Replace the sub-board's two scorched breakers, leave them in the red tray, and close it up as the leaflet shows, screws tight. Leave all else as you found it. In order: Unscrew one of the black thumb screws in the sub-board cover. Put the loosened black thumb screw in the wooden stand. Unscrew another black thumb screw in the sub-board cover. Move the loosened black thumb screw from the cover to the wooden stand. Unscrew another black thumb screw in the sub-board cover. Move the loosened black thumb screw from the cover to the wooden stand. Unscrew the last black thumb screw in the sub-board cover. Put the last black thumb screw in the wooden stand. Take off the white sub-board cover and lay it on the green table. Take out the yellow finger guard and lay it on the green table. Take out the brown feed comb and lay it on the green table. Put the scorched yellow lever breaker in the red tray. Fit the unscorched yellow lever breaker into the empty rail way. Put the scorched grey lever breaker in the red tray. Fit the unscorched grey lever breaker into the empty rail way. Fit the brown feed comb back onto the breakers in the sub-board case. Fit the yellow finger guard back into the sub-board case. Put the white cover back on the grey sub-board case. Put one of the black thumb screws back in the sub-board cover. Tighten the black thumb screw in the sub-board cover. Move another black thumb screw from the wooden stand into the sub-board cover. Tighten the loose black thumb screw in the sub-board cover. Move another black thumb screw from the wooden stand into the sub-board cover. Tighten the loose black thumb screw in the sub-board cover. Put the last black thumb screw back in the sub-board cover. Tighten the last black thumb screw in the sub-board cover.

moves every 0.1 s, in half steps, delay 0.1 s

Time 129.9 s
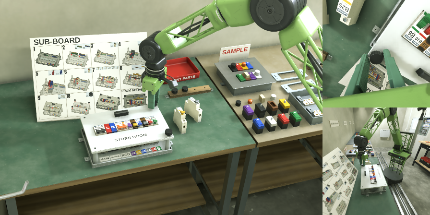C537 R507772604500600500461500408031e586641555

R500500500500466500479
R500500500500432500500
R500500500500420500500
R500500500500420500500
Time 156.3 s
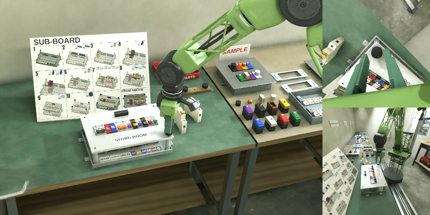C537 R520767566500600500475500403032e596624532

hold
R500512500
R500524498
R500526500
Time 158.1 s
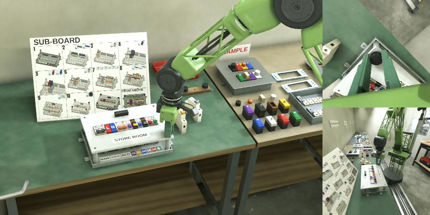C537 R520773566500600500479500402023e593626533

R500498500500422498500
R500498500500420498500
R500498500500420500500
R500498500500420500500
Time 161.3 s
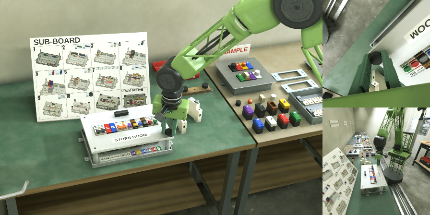C537 R520773566500600500400500507023e593626533

R500498502500422500500
R500498502500422500500
R500498502500422500500
R500498502500420500500
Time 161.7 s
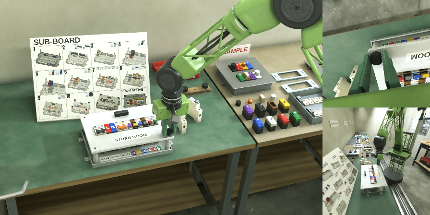C537 R520773566500600500410500456023e593626533

R500498502500426500510
R500498500500456500508
R500500500500484500500
hold
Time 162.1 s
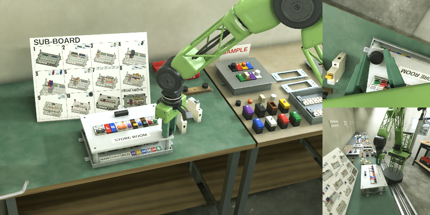C537 R520772566500600500443500418031e593626533

hold
hold
R500500500500536500500
R500500500500568500500
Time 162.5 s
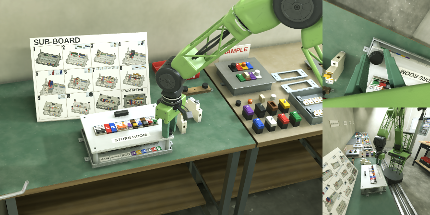C537 R520772566500600500435500424031e593626533

R500500500500578500500
R500500500500580500500
R500500500500580500500
R500500500500578500500
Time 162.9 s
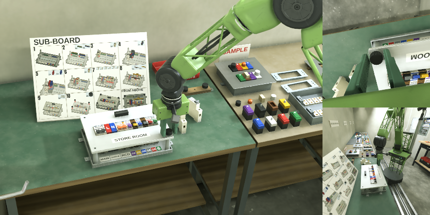C537 R520772566500600500405500468031e593626533

R500500500500578500500
R500500500500578500500
R500500500500578500500
R500500500500580500500
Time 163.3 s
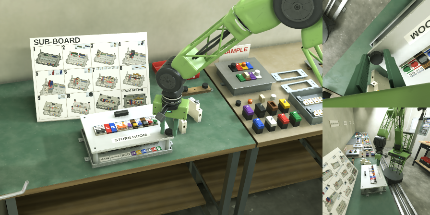C537 R520772566500600500404500527031e594626533

R500500500500580500500
R500500500500578500500
R500500500500578500500
R500500500500580500500
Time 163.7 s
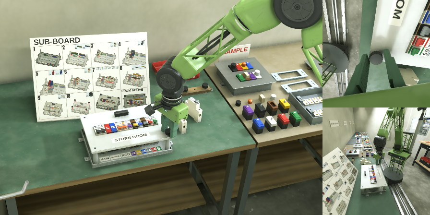C537 R520773566500600500443500582031e594626533

R500500500500580500500
R500500500500578500500
R500500500500578500500
R500500500500578500500
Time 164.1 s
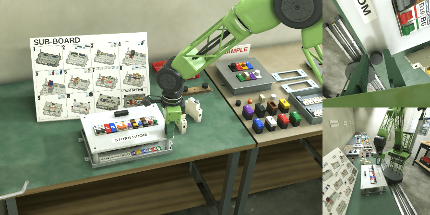C537 R520773566500600500500500600031e594626533

R500500500500578500500
R500500500500580500500
R500500500500580500500
R500500500500578500500
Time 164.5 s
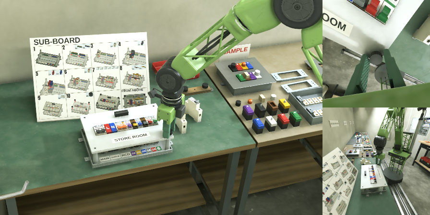C537 R520773566500600500557500582031e593626533

R500500500500578500500
R500500500500578500500
R500500500500580500500
R500500500500580500500
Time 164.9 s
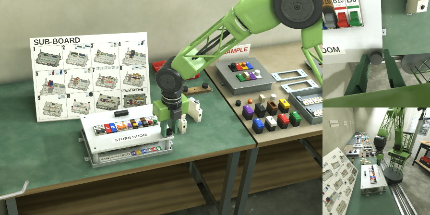C537 R520773566500600500594500534031e593626533

R500500500500578500500
R500500500500578500500
R500500500500578500500
R500500500500580500500
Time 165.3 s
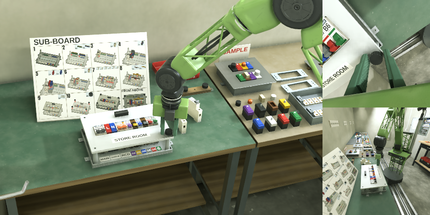C537 R520773566501600500597499475031e593626533

R500500500500580500500
R500500500500578500500
R500500500500578500500
R500500500500578500500
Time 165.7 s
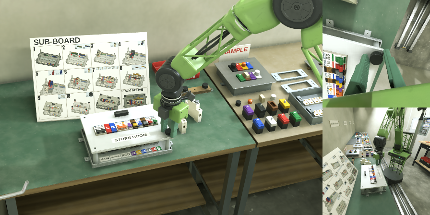C537 R520772566501600500570499429031e593626533

R500500500500580500500
R500500500500580500500
R500500500500578500500
R500500500502578500500
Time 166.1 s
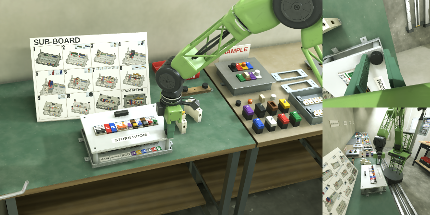C537 R520772566500600499509499400031e593626533

R500500500502574500500
R500500498500546500500
R500500500
hold
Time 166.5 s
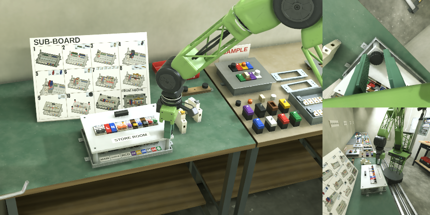C537 R520773566500600500474500403031e593626533

hold
R500500500500466500479
R500500500500432500500
R500500500500422500500
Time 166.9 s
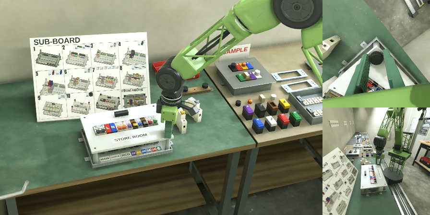C537 R520773566500600500499500400024e593626533

R500500500500420500500
R500500500500420500500
R500500500500422500500
R500500500500422500500
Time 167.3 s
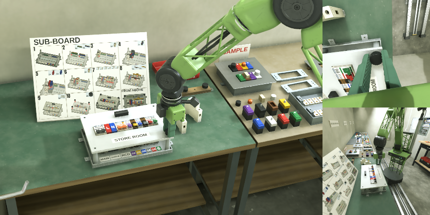C537 R520773566500600500557500418023e593626533

R500500500500420500500
R500500500500420500500
R500498500500422500500
R500500500500422500500
